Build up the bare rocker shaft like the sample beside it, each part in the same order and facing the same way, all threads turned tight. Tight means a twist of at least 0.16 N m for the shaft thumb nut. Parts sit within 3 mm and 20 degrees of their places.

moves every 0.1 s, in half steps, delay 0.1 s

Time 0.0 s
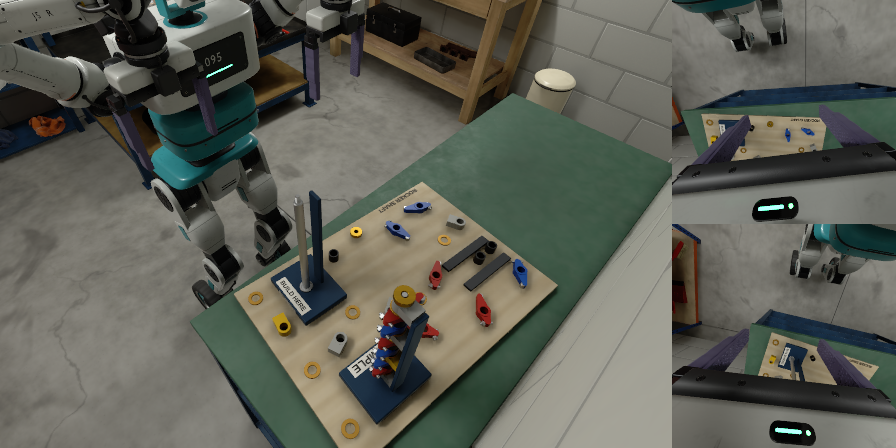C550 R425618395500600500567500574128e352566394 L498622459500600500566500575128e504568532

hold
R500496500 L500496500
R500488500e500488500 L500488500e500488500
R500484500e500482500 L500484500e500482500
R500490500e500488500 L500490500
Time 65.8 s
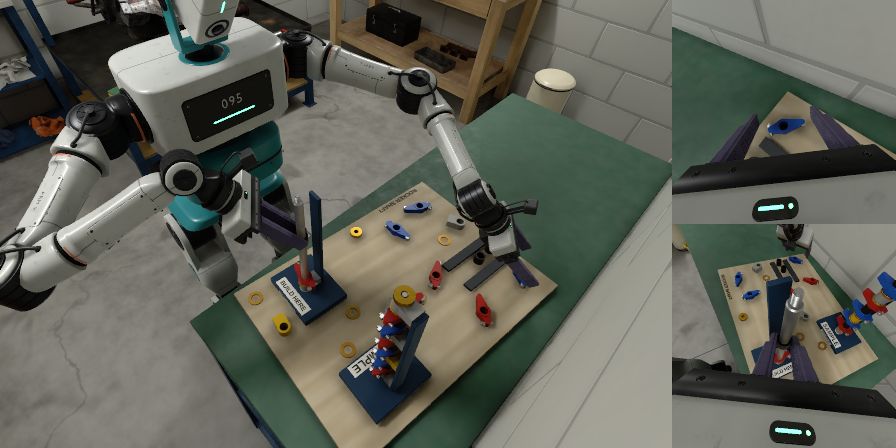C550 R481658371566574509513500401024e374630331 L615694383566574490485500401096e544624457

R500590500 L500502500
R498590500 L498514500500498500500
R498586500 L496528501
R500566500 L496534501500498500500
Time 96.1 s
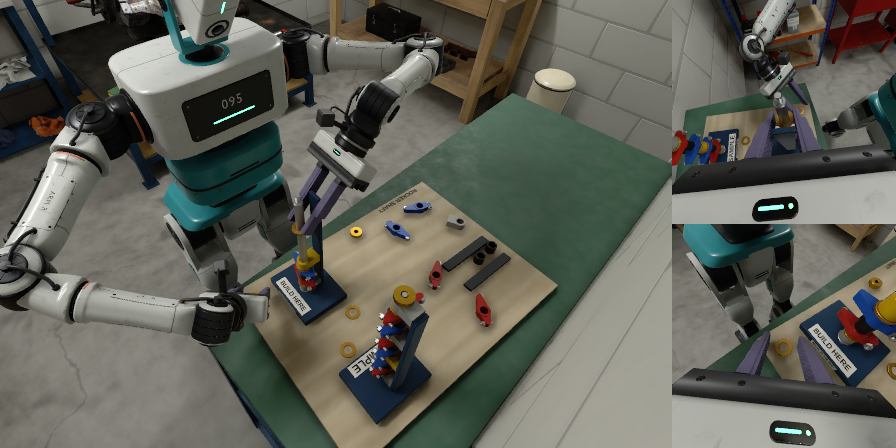C550 R450700368505575566600500493051e375630331 L480647370447574459439499579033e547609465

L500594500
L500570502
L500546502
L502524500
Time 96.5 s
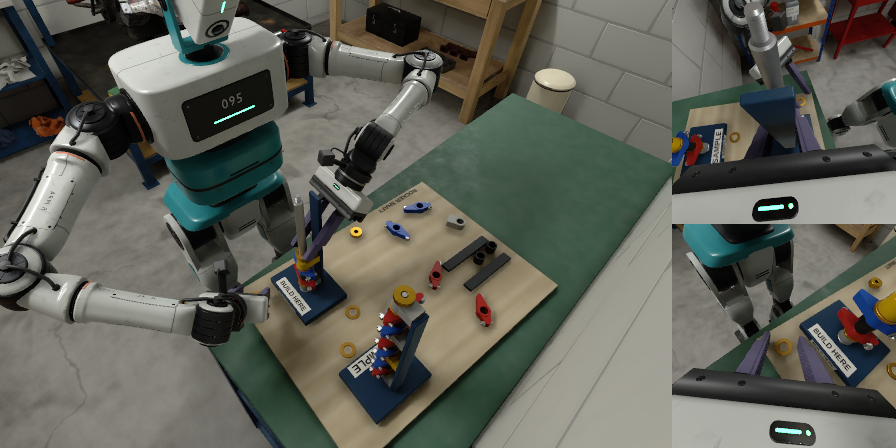C550 R450700367505575566600500493051e375630331 L480667370447574459439499579033e548618466

L500510500500500500514
L500502500
hold
hold
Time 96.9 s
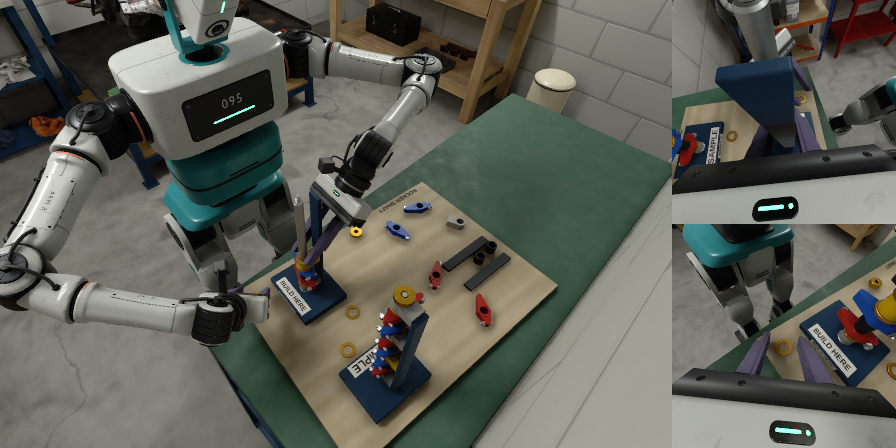C550 R450700367505575566600500493051e375630331 L480670370447574459439500579033e548620466

hold
hold
L502500500
L511496509
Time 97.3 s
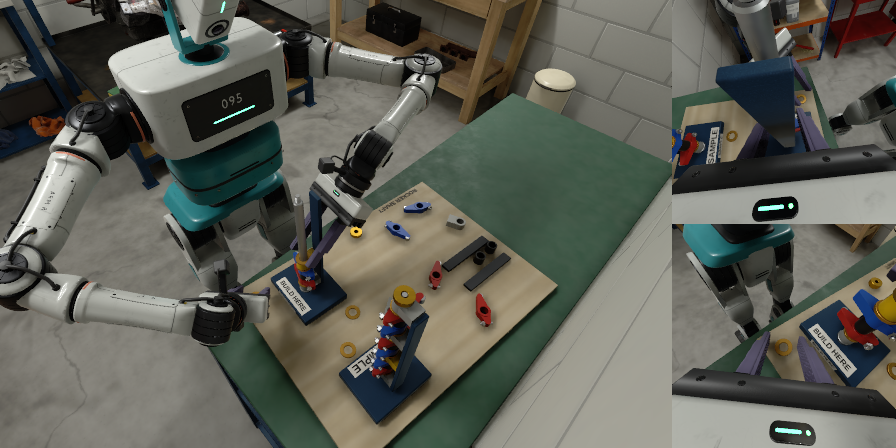C550 R450700368505575566600500493051e375630331 L480670370447574459439500579047e548620466

L525492519
L541486533
L555484543500498500500
L564490552500492500500
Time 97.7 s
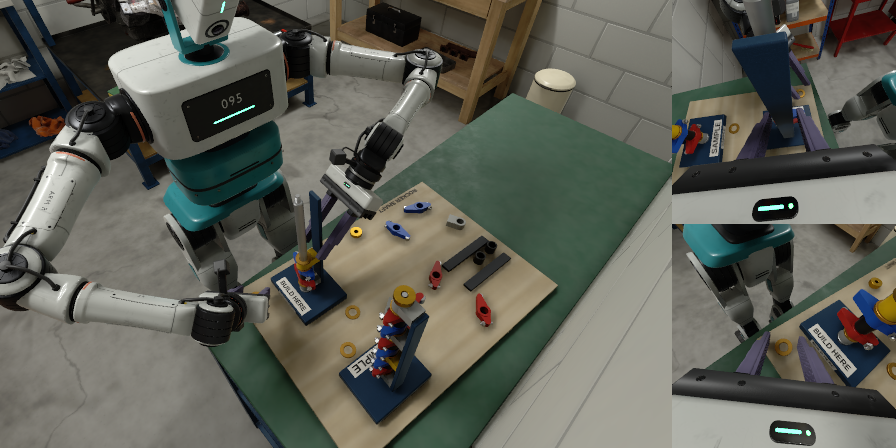C550 R450700367505575566600500493051e375630331 L487668375447574459438500579047e549620472

L571500557500484500540
L578520566502470500540e502494611
Re502500500 L585536571502458500540
L589540574500452500540
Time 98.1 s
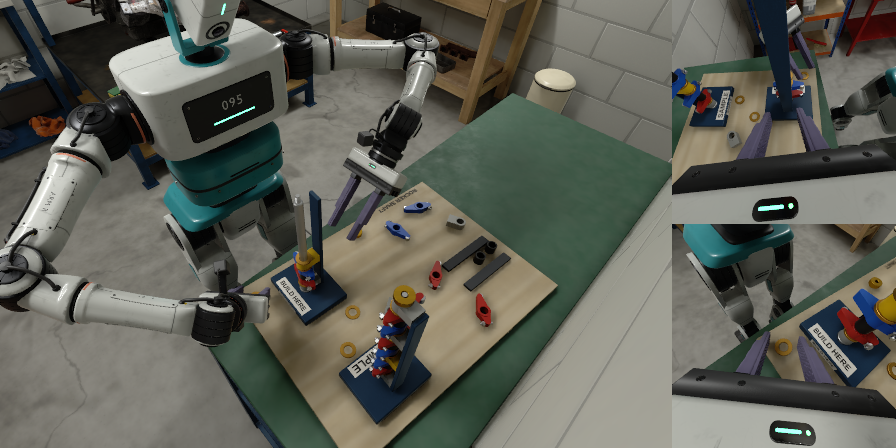C550 R450701367505575566600500493051e375630331 L503670389455575450425500567047e550619492

L590542576500452500540
L590546578502452500524
L592542578502450500500
L592542580500450500500
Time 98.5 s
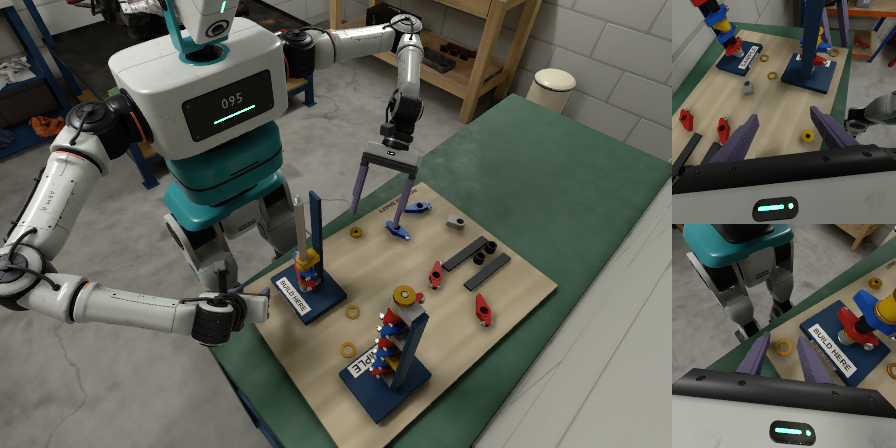C550 R450700368505575566600500493051e375630331 L523679406476574437406500535096e543619519

L592542580500452500500
L592542580502452500500
L590542578502452500500
L581536571500458500500
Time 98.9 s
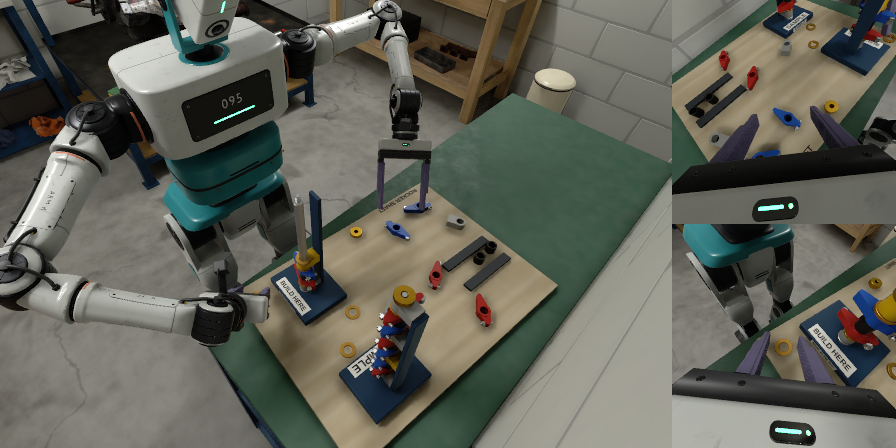C550 R450700368505575566600500493051e375630331 L543688423500574433400499499096e531617538

L567528559500466498500
L546520542502476498500
L528514524502484500500
L514506510
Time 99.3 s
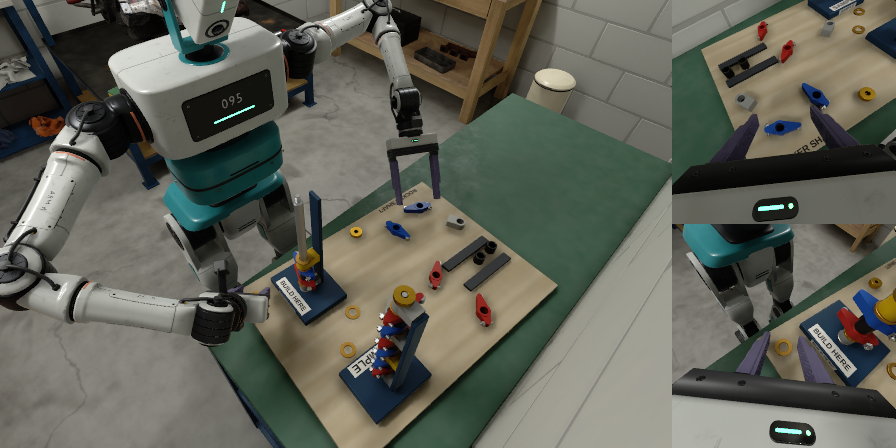C550 R450700368505575566600500493051e375630331 L555694435516574435403500476096e525615545

L505502503
hold
hold
hold
L500514500500498500500
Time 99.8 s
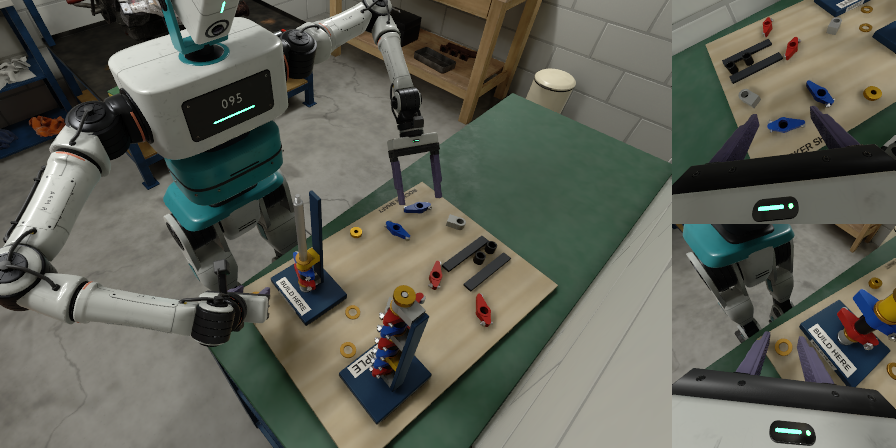C550 R450700367505575566600500493051e375630331 L556695436517575436403500474096e524615545

L500528500
L500534500498498500500
L498530500
L500520500
